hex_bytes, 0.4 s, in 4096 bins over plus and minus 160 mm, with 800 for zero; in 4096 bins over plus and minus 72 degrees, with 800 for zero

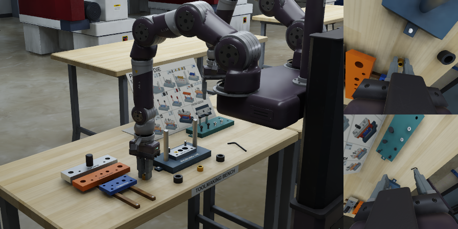R 171 551 1810, 0 100 0, 100 0 7, 70. L -94 719 1436, 0 100 0, 87 0 -49, 18. Base. Camera 736, 0 33 94, 100 0 0

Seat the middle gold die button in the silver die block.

80080080080080080041888A92568180380283DFFF800800800
